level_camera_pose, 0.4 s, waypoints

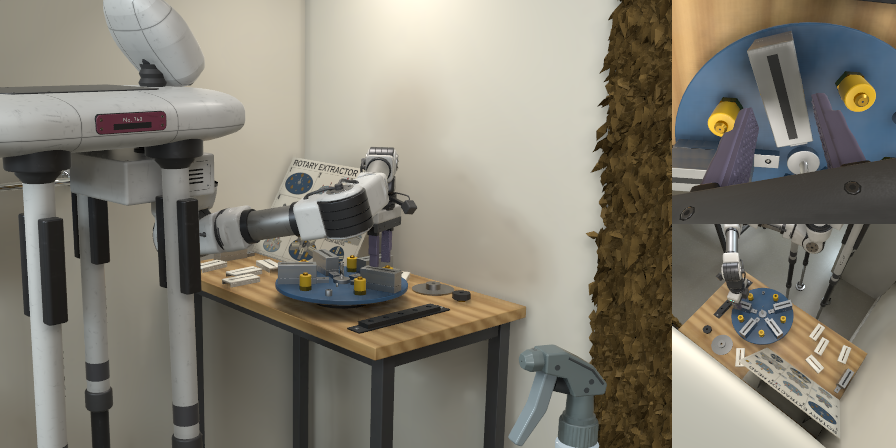R 106 482 1995, 0 100 0, -53 1 -85, 43. Base. Camera 595, 0 20 98, 100 -1 0
R527620749500600500447501415043 B500500500

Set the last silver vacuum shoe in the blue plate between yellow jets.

R526618749500600500447501415043
